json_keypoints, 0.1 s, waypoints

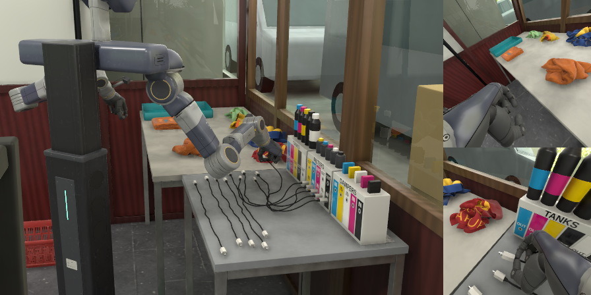R 567 -360 62, 25 34 -91, 75 -66 -4, 0, tips 17 37 106, 19 52 108, 6 44 63, -9 40 57, -21 41 52. L 451 266 195, 11 -23 -97, -91 -42 0, 7, tips 18 -31 106, 18 -63 108, 7 -44 74, -10 -40 66, -21 -40 59. Base. Camera -1259 -1146 692, 84 46 -28, 48 -88 0
{"right": {"points": [536.8, -401.2, 170.6, 559.1, -353.4, 62.3, 574.1, -366.5, 61.5], "thumb": [17.1, 37.3, 106.2], "index": [19.5, 52.3, 107.8], "middle": [6.2, 44.4, 63.5], "ring": [-9.5, 40.3, 57.2], "little": [-21.4, 40.9, 52.0]}, "left": {"points": [438.0, 294.4, 310.6, 438.9, 260.7, 194.6, 463.5, 272.1, 194.7], "thumb": [17.7, -31.3, 106.1], "index": [17.8, -63.3, 107.7], "middle": [6.7, -43.8, 74.0], "ring": [-10.2, -40.0, 66.1], "little": [-21.0, -39.5, 59.1]}, "base": [0.0, 0.0, 0.000]}

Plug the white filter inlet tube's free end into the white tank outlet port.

{"right": {"points": [507.8, -406.8, 195.0, 542.9, -361.4, 89.1, 553.9, -379.1, 87.2], "thumb": [20.2, 57.3, 93.1], "index": [23.0, 34.4, 94.2], "middle": [6.1, 44.8, 62.5], "ring": [-10.4, 41.1, 56.6], "little": [-21.2, 41.0, 51.2]}, "left": {"points": [438.1, 294.6, 310.6, 438.7, 260.8, 194.6, 464.0, 272.4, 194.7], "thumb": [17.6, -30.8, 106.0], "index": [18.2, -63.5, 108.3], "middle": [6.6, -43.5, 73.2], "ring": [-10.2, -40.0, 66.0], "little": [-21.5, -39.6, 58.6]}, "base": [0.0, 0.1, 0.000]}
